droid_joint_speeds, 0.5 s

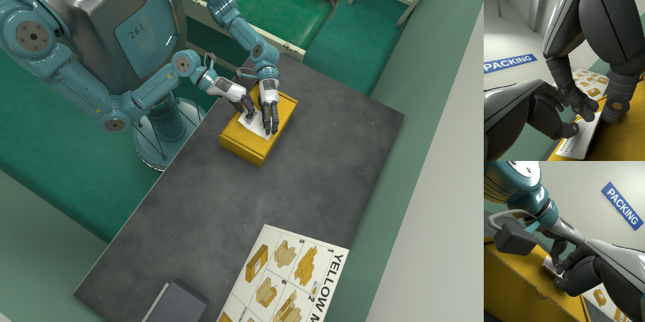R joints 15 2 -50 118 -45 -74 47, 467 -10 903, 53 0 -85, 85 -1 53, 7, tips 16 34 123, 21 56 126, 5 56 123. L joints 27 13 -30 96 63 -30 -40, 548 -22 910, 44 -57 -70, -43 55 -72, 37, tips 17 -22 124, 21 -74 125, 4 -74 126. Torso joints 295. Base. Camera 634 -367 1581, -14 30 -94, 86 51 4

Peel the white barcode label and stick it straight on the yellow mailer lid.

[0.03, -0.01, 0.02, 0.01, 0.08, -0.06, -0.06, 0.91, 0.000, 0.000, 0.000, 0.000, 0.002, 0.000, 0.000, 0.000, 0.000, 0.00, 0.00, 0.00, -0.01, 0.01, 0.00, -0.01, 0.36, -0.004, 0.005, 0.000, 0.000, 0.000, 0.000, 0.000, 0.000, 0.000, 0.000, 0.000, 0.000, 0.000]
